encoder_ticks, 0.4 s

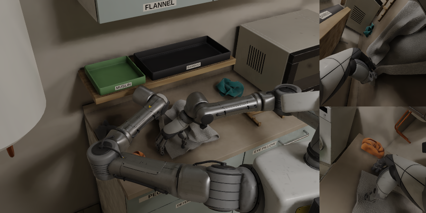R joints 82 13 -76 90 80 -52 1, 536 249 17, 0 -2 -100, -3 100 -2, 78, tips 11 4 133, 25 98 135, 7 99 135, -12 99 131. L joints 54 63 -53 103 69 -47 -15, 735 269 54, 35 11 -93, -48 87 -8, 1, tips 17 -44 134, 25 -61 135, 6 -62 136, -11 -55 132. Torso joints 662. Base. Camera -419 521 996, 78 -18 -61, -23 -97 -1
2978,2191,1185,3070,2961,1459,2054,78,11,4,133,25,98,135,7,99,135,-12,99,131,2664,2766,1447,3220,2837,1518,1873,1,17,-44,134,25,-61,135,6,-62,136,-11,-55,132,662,0,0,2048

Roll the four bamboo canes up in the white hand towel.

2976,2196,1183,3076,2960,1457,2056,68,12,16,133,25,92,135,7,96,135,-12,92,131,2665,2766,1447,3220,2838,1518,1872,0,18,-60,127,23,-51,131,6,-55,133,-11,-55,132,661,0,0,2048
